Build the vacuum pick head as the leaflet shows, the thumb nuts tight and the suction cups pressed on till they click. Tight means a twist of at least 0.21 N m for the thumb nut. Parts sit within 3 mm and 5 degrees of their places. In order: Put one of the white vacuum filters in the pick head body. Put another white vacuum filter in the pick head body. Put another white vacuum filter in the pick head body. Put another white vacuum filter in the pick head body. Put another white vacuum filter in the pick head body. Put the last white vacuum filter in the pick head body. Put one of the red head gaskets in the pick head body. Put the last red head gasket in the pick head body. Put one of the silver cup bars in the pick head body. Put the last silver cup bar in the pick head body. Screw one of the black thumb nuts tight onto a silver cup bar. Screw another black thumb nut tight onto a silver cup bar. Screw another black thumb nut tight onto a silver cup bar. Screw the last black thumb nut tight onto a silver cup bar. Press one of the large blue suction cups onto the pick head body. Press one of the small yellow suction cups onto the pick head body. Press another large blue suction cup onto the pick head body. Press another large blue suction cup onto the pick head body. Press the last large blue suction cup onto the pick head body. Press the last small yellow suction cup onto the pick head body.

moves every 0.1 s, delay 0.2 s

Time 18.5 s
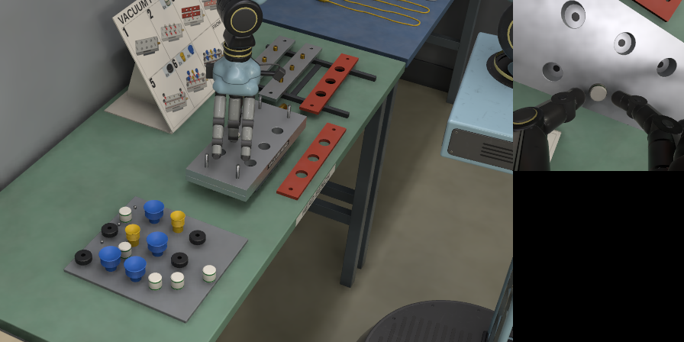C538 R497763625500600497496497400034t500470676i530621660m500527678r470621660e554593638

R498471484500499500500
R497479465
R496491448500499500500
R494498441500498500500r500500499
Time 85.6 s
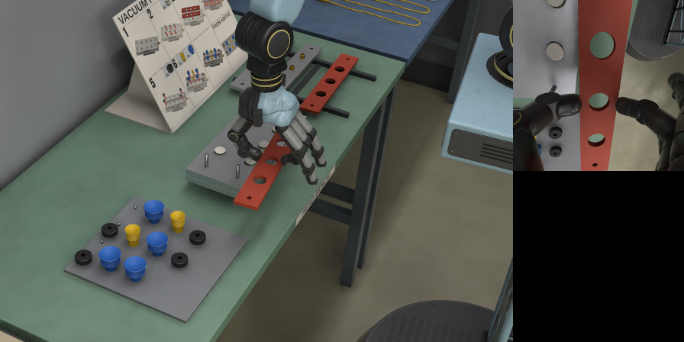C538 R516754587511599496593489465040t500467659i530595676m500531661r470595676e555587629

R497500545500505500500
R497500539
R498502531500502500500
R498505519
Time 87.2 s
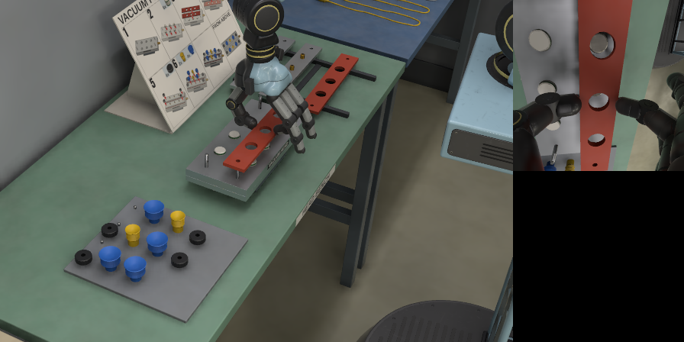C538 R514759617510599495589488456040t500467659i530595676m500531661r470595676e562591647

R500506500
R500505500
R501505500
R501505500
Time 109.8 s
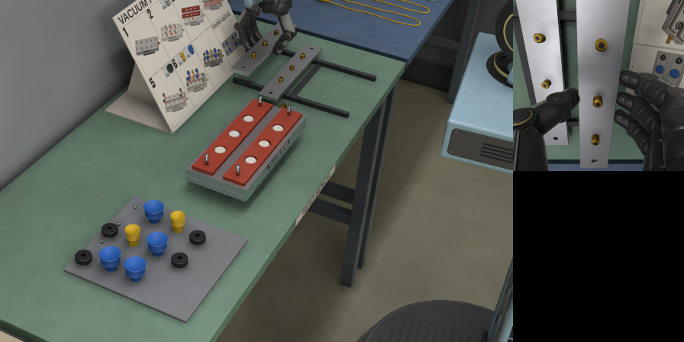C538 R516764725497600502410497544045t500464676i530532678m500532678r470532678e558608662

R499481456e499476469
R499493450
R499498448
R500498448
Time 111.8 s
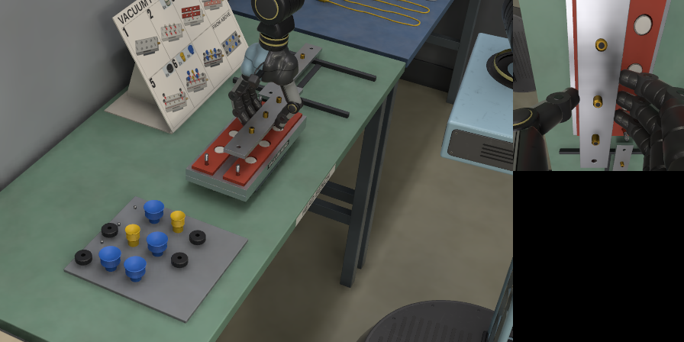C538 R514753621497600502410497544045t500464676i530532678m500532678r470532678e557578600

R500506497
hold
hold
hold
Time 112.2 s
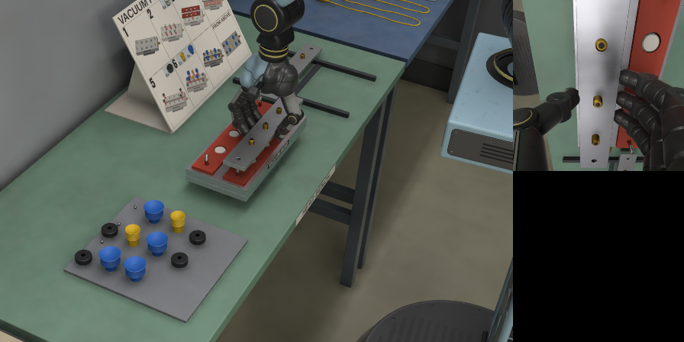C538 R514756617497600501410497544045t500464676i530532678m500532678r470532678e555580596

R501499500
R501501499501500500500
R501502499
R501503500
R501503501
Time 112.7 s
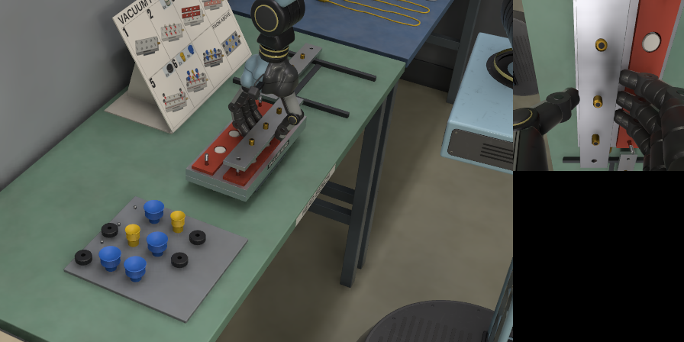C538 R514757617497600502410497544045t500464676i530532678m500532678r470532678e554580596

R500504501
R500504500
R500504500
R500504500
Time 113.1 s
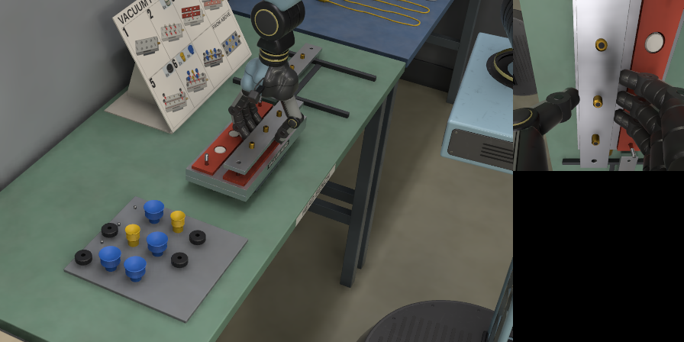C538 R514759617497600502410497544045t500464676i530532678m500532678r470532678e553581596

R501504500
R501504500
R501504500
R500504500
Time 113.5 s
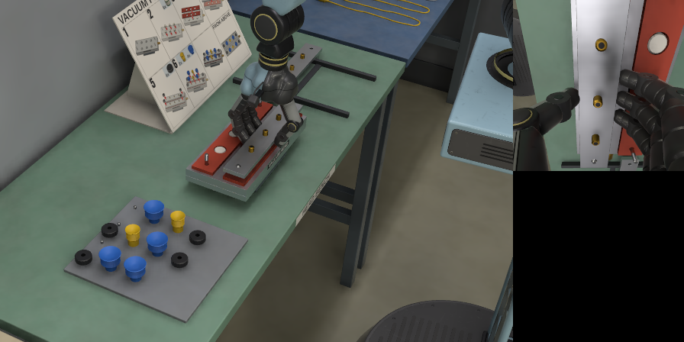C538 R514761617497600502410497544045t500464676i530532678m500532678r470532678e551583597

R500504500
R500503500
hold
hold
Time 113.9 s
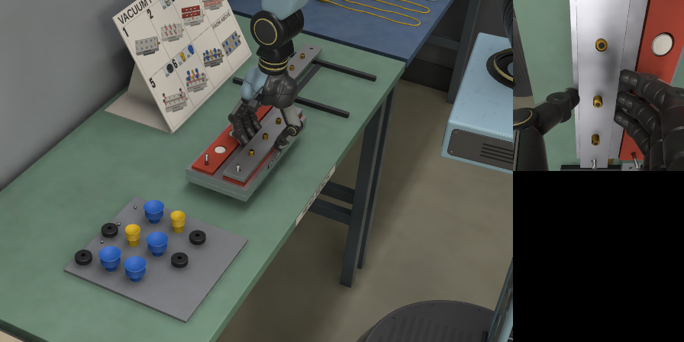C538 R514764617497600502410497544045t500464676i530532678m500532678r470532678e549585598

hold
Rt500511498i500495499m500494499r500495499
Rt500504500i500498500m500498500r500498500
Rt500499500i500501500m500501500r500501500
R500498500
Rt500499500i500501500m500501500r500501500
Ri500501500m500501500r500501500
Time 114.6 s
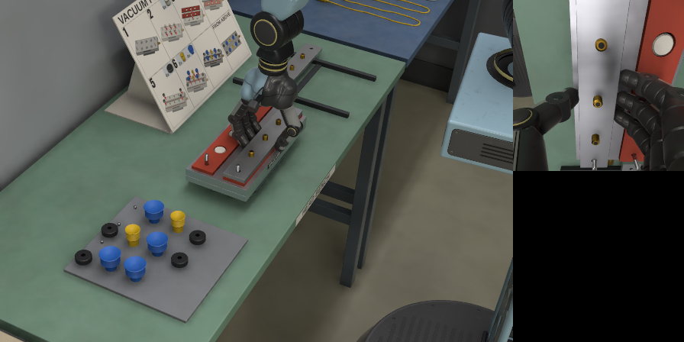C538 R514764617497600502410497544048t500462676i530534678m500534678r470534678e549585598

Rt500497500i500503500m500503500r500503500
Rt500494500i500506500m500506500r500506500
Ri500506500m500506500
Rt500497500r500504500
R500499501t500500499i500501500m500501500r500501500
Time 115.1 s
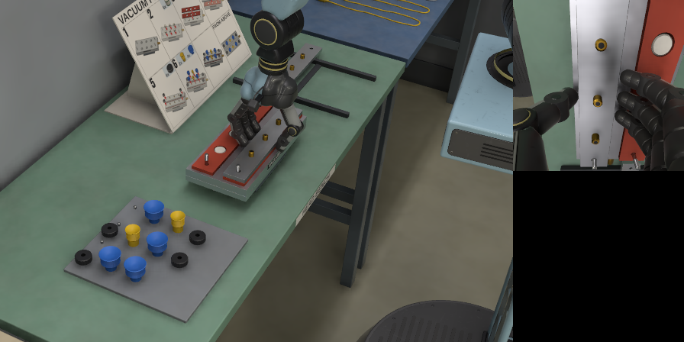C538 R514763617497600502410497544054t500460676i530536678m500537678r470537678e549585598

R500493500t500501500
R501485501
R502475506
R503470514
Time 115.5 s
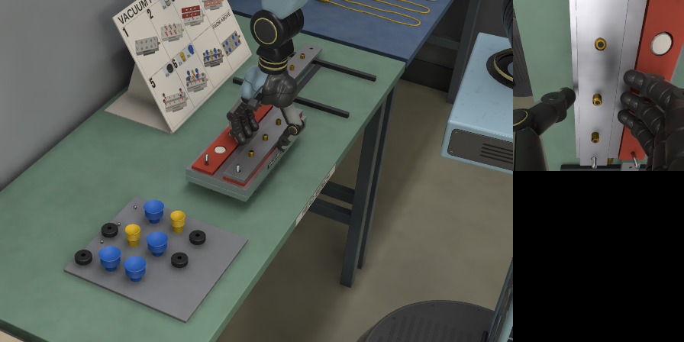C538 R514762617497600502410497544059t500457676i530540678m500540678r470540678e550584598

R506478531
R509490548
R510498557
R510500557
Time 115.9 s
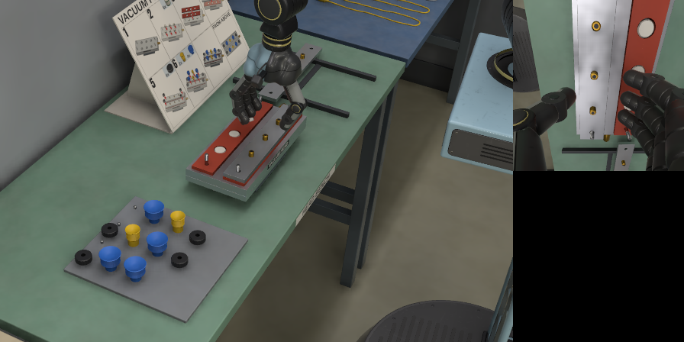C538 R516751624497600502410496544059t500458676i530540678m500540678r470540678e559577599

R511500556
R511500557
R511500557
R511500556500500500500
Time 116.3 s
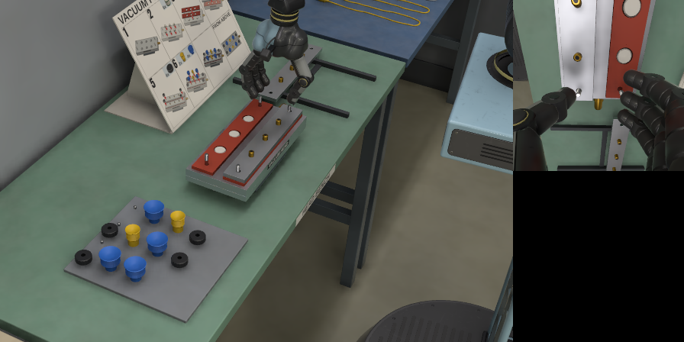C538 R521751649497600502410497544059t500458676i530540678m500540678r470540678e561577616

R511500555
R510500557e506509530
R511500557e505510529
R511500556500500500500
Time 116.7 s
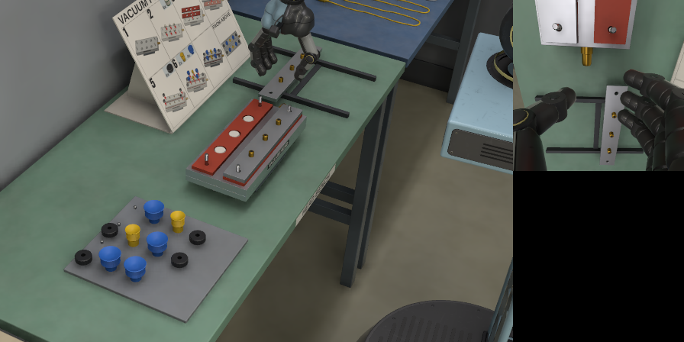C538 R526751673497600501410497544059t500458676i530540678m500540678r470540678e565580632

R510501556
R510506555
R509520547
R507534537
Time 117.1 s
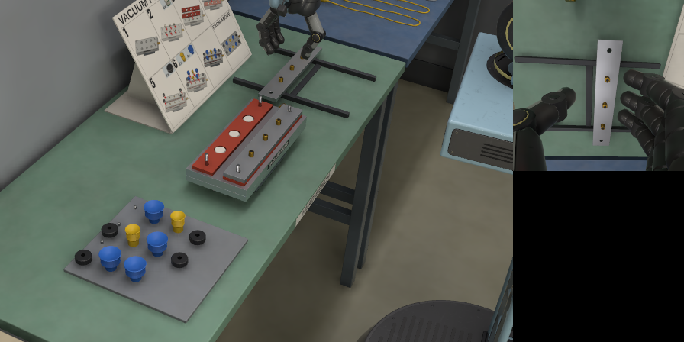C538 R531751699498600501410498544059t500458676i530540678m500540678r470540678e568585646

R504539524
R502537512
R501528503
R500518500
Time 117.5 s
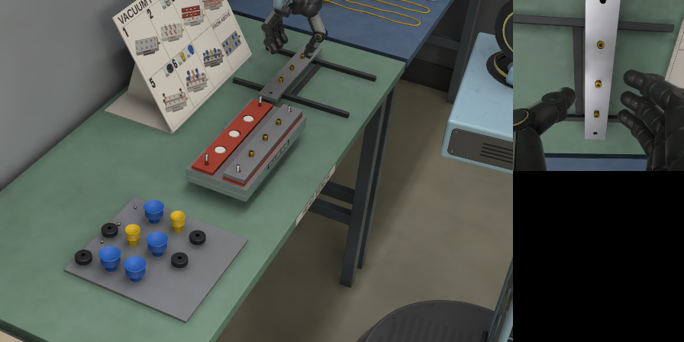C538 R534764715498600500410498544059t500458676i530540678m500540678r470540678e567597660

R501508499
hold
hold
hold
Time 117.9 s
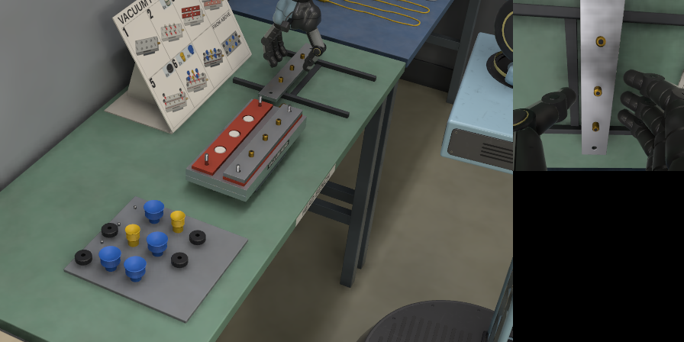C538 R534773716498600501410497544059t500458676i530540678m500540678r470540678e565603665

R499504500
R499509499
R500512499
R500512500
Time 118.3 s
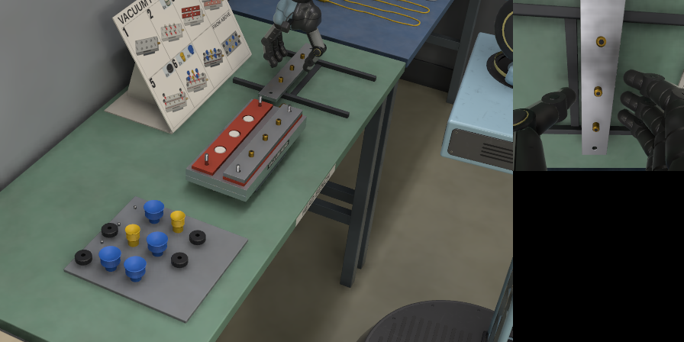C538 R534773716497600501410497544059t500458676i530540678m500540678r470540678e565604665

R500509500
R500506500
R500503500
hold
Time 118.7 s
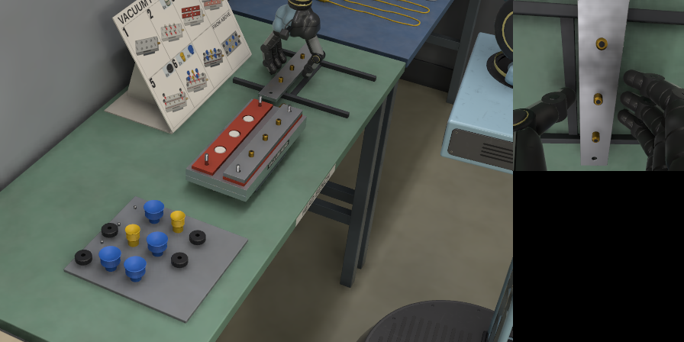C538 R534778716498600501410497544059t500458676i530540678m500540678r470540678e564607667

hold
Rt500502500i500498500m500498500r500498500
Rt500505500i500495500m500494500r500495500
Rt500509500i500491500m500491500r500491500
Rt500505500i500495500m500495500r500495500
Rt500506500i500495500m500495500r500495500
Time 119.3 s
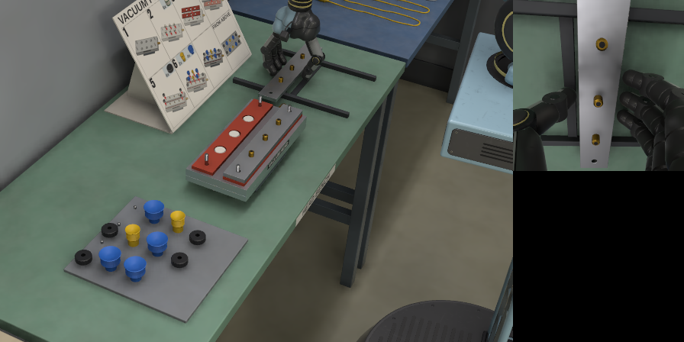C538 R534779716497600501410497544055t500459676i530538678m500538678r470538678e564608667

Rt500503499i500498499m500498499r500498499
Rt500509498i500496499m500495499r500496499
Rt500514496i500493498m500493498r500493498
Rt500515496m500492498
Ri500492498r500492498
Rm500492498
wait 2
R500495499
R500489499
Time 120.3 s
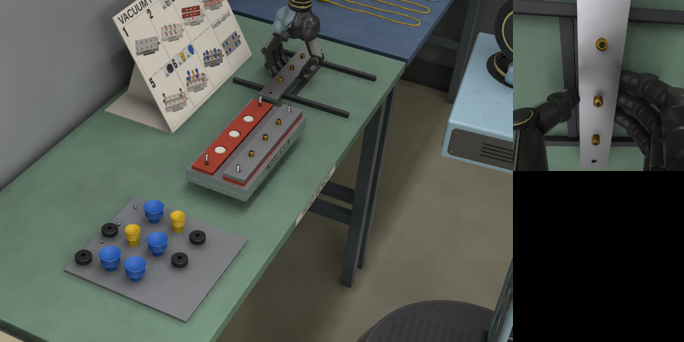C538 R534779716497600501410497544045t500464676i530533678m500533678r470533678e564608667

R500479500
R500471500
R500461500
R499456498e507472477
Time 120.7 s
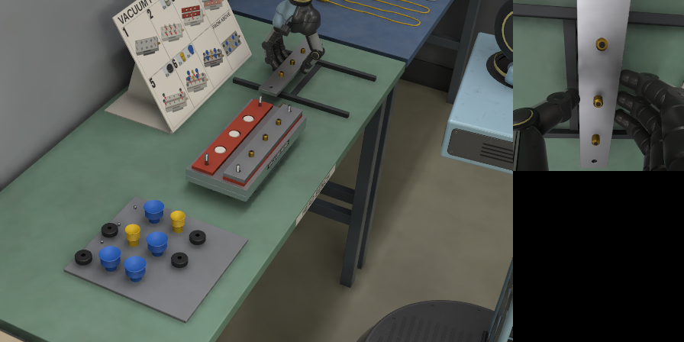C538 R534773716497600501410497544045t500464676i530533678m500533678r470533678e565605666

R494459486
R488468470
R484481459
R482493453
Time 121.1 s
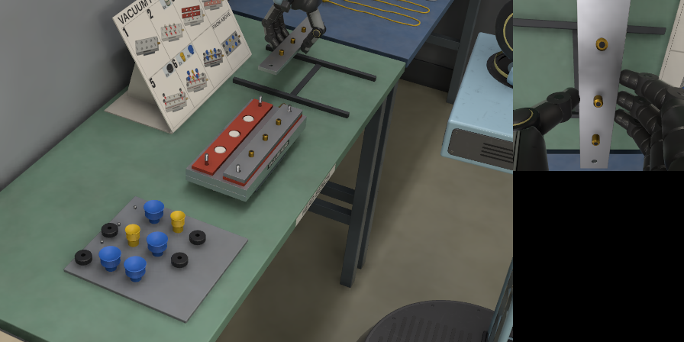C538 R532756712497600501410497544045t500464676i530533678m500533678r470533678e568593656

R481499451
R481499450
R481498450
R481499450
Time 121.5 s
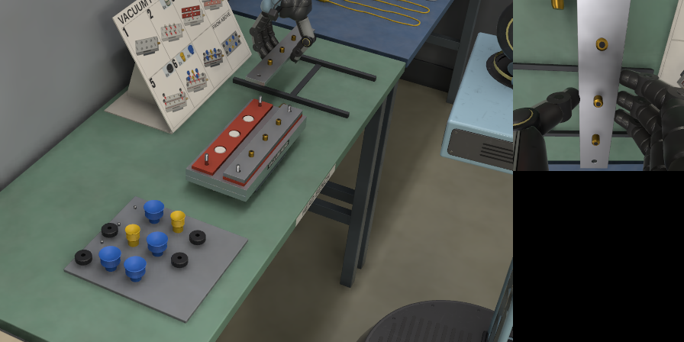C538 R524753692497600502410497544045t500464676i530533678m500533678r470533678e564586643

R481499451
R481499451
R481498451
R481498451
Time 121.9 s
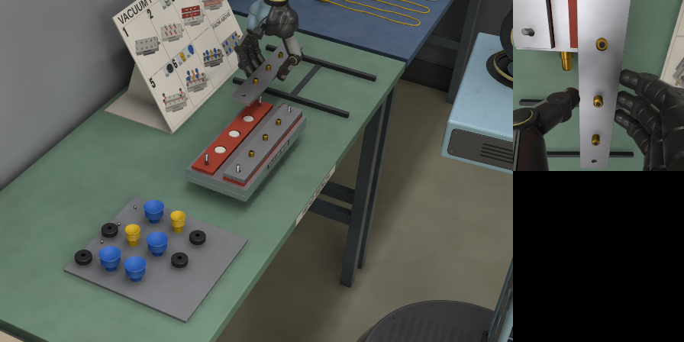C538 R515753670497600502410497544045t500464676i530533678m500533678r470533678e559584630

R481499451
R482499451
R482499452e491500464
R482499454
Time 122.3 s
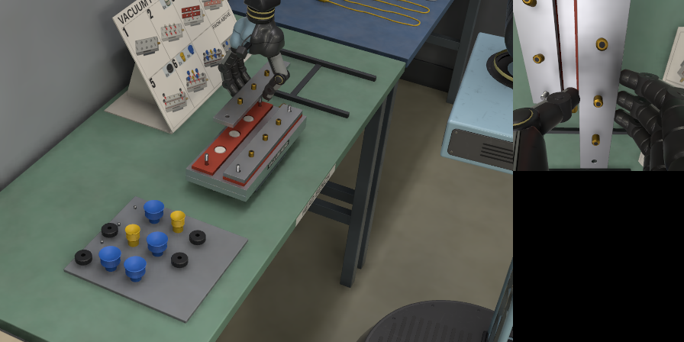C538 R507753648497600502410497544045t500464676i530533678m500533678r470533678e555583615

R484499459
R488500468
R493504480
R496508490
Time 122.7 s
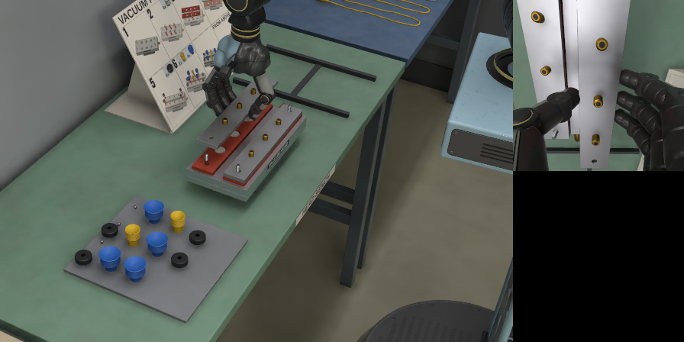C538 R499753629498600502410497544045t500464676i530533678m500533678r470533678e551583601

R498506497
hold
hold
hold
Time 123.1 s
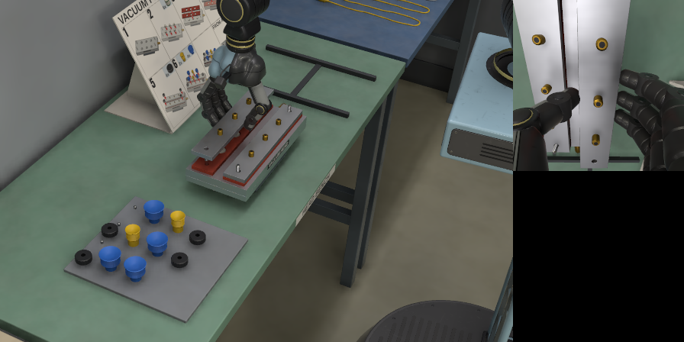C538 R498756625498600501410497544045t500464676i530533678m500533678r470533678e548585597

R500499500
hold
R502500500500500501500
R502502500
R501503500
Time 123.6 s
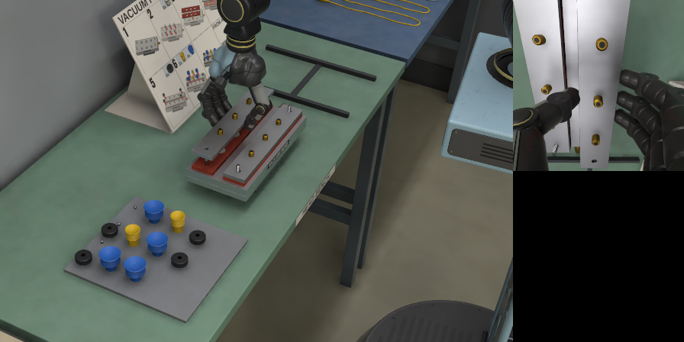C538 R498756625497600501410497544045t500464676i530533678m500533678r470533678e548585598

R500503500
R500504500
R501504501
R500504501
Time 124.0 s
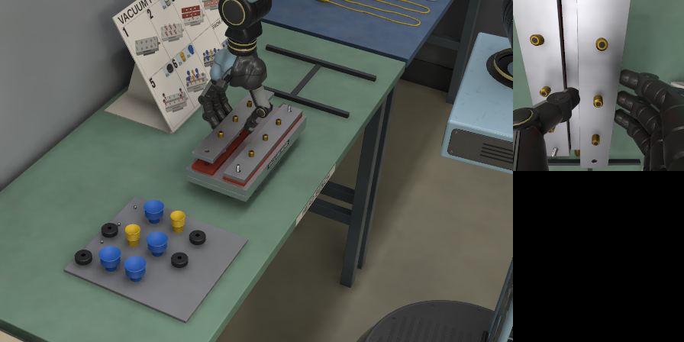C538 R498758625497600501410496544045t500464676i530533678m500533678r470533678e548586599

R500504500
R500504500
R501504500
R501504500
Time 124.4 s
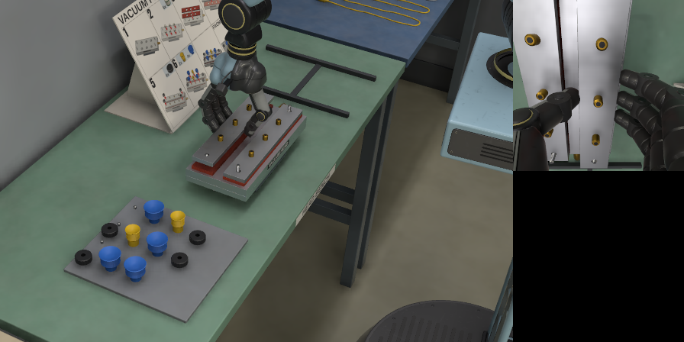C538 R498761625497600501410496544045t500464676i530533678m500533678r470533678e546588600

R500504500
R500504500
R500503500
hold
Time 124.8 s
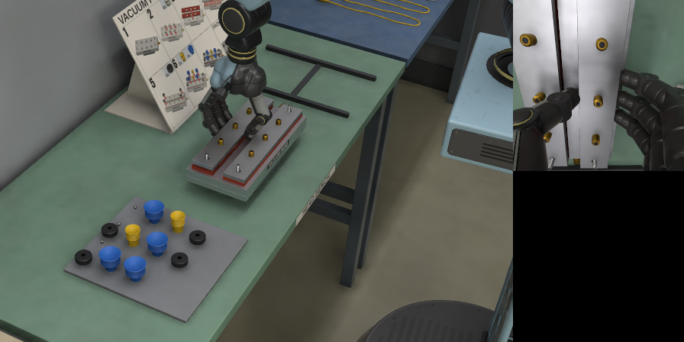C538 R498763625497600501410496544045t500465676i530533678m500533678r470533678e545589600

R500498500
hold
R501499500
hold
hold
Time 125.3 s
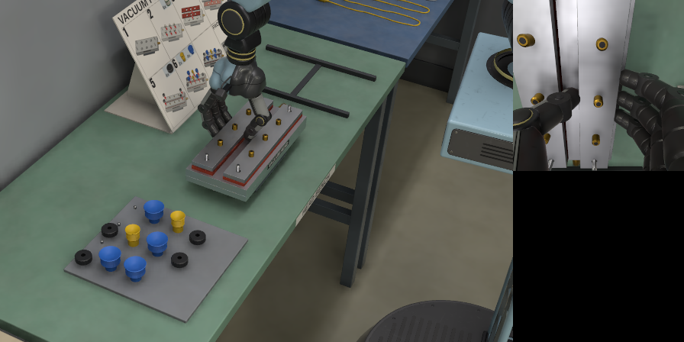C538 R498764625497600501410496544045t500465676i530533678m500533678r470533678e544590601

hold
R500498500t500511497i500494499m500493499r500494499
R500499500t500504499i500498500m500497500r500498500
R500498500t500499500i500501500m500501500r500501500
hold
R500498500t500499500
Rt500499500i500501500m500501500r500501500
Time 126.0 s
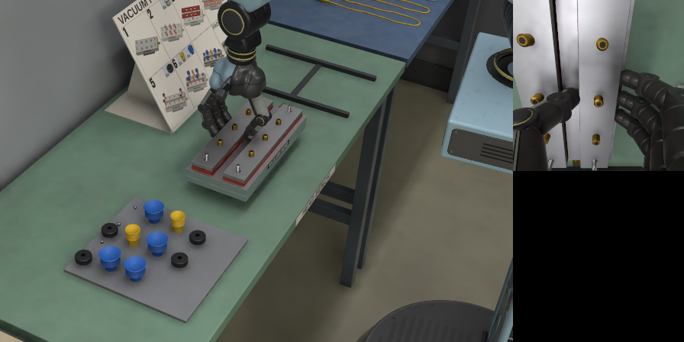C538 R498763625497600501410496544047t500464676i530534678m500534678r470534678e545590601

Rt500497500i500503500m500503500r500503500
Rt500497500
R500498500t500496500
R500493500
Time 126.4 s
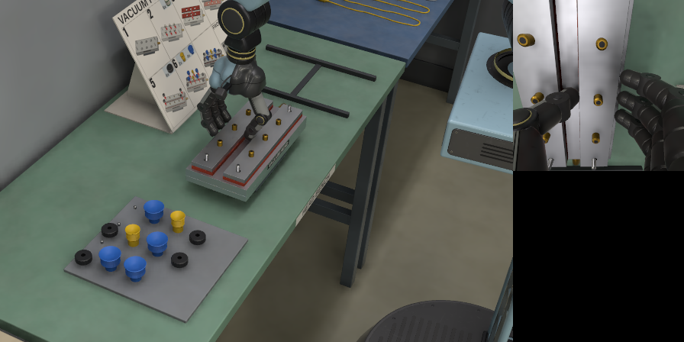C538 R498763625496600501410496544050t500463676i530536678m500536678r470536678e545590601

R500485500
R501479500
R501477500t500501500
R500485500t500501500
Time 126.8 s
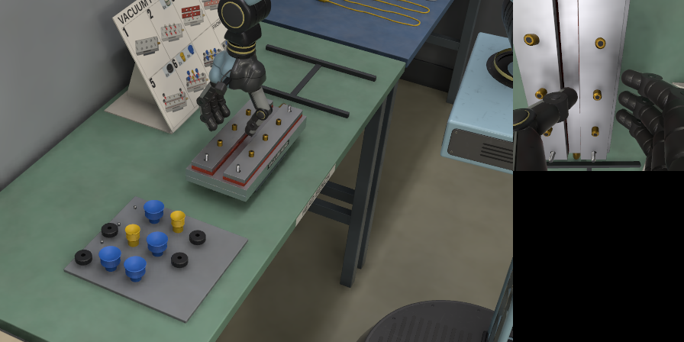C538 R498759625496600501410496544054t500460676i530537678m500537678r470537678e547587600

hold
hold
hold
hold
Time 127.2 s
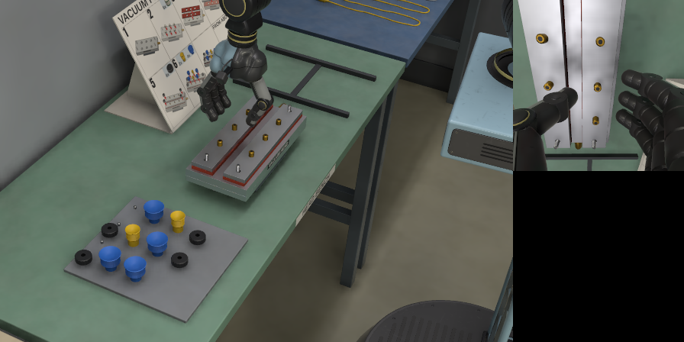C538 R498753625496600501410496544054t500460676i530537678m500537678r470537678e551583598

Rt500497501i500505501m500503500r500505501
Rt500484504i500520502m500516503r500520502
Rt500466505i500554498m500530504r500554498
Rt500454500i500571485m500543500r500571485
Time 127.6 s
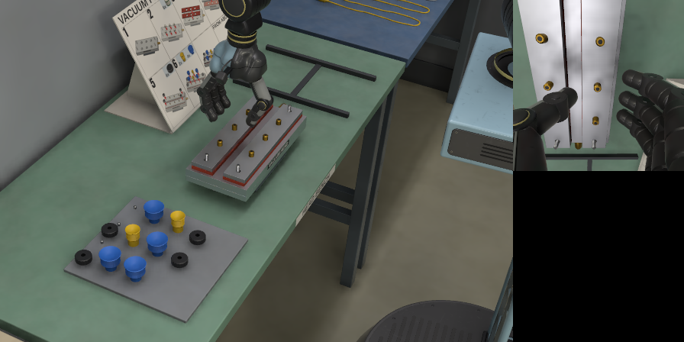C538 R498754625497600501410496544057t500459676i530540679m500539679r470540679e550583598

Rt500462496i500562477m500538496r500562477
Ri500529485r500529485
Ri500513490r500513491
Rt500495498i500508494r500507494
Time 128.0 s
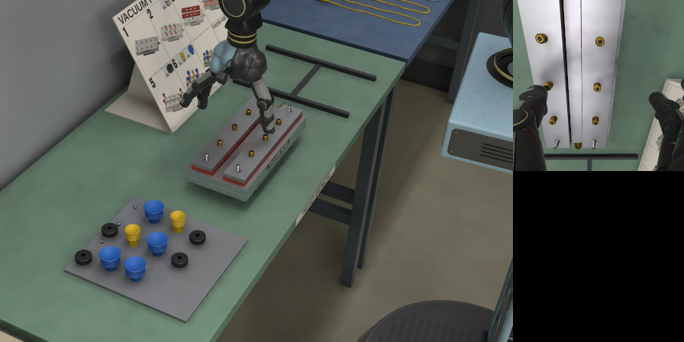C538 R498754625496600501410496544152t500412678i530617663m500588679r470617663e550583598

Ri500506495m500501500r500506495
R499499498500499500500t500501499m500496500r500504497
R499497495501498500500t500506500m500492500
R498496490501497500500t500509500m500490500
